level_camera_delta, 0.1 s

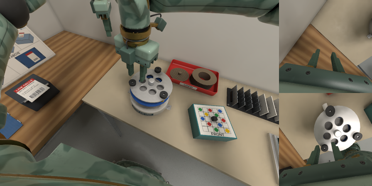R -10 254 249, -1 100 0, 82 1 -58, 37. L -146 241 524, 0 100 1, 6 0 -100, 37. Base. Head 17 56. Camera 408, 0 83 56, 100 0 0

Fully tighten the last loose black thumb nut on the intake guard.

R511498507501444500500 L500500500500500500500 B500500500
